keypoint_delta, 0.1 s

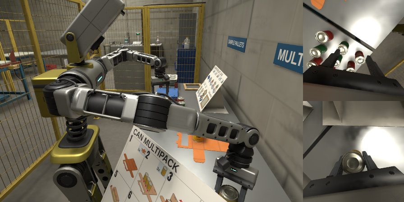R 221 487 389, -21 94 -26, -76 1 65, 53. L 49 391 1075, 0 100 0, -98 0 -19, 79. Base. Camera 563, -1 37 93, 100 2 0

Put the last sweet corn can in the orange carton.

R504490544483501508504499502 L500500500
